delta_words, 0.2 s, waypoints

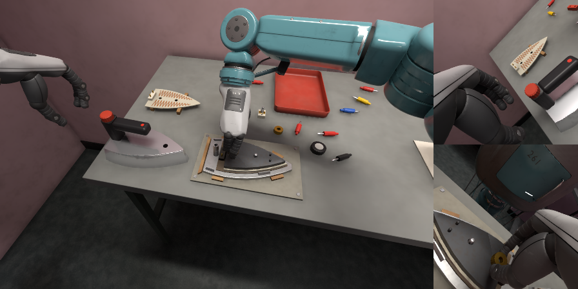R 37 355 280, -1 100 0, -22 -1 -98, 9, tips 17 30 124, 15 63 125, 7 45 63. L -285 266 305, -1 100 0, -25 0 -97, 38, tips 15 -20 125, 24 -73 126, 7 -74 126. Base. Camera 1204, 0 77 63, 100 0 0

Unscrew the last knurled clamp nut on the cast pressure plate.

R right 0 ccw 16 tipright 1 close 9t499515495i502486495m500500500 L right 0 tipaway 0t500500500i500500500m501500500 B500500500
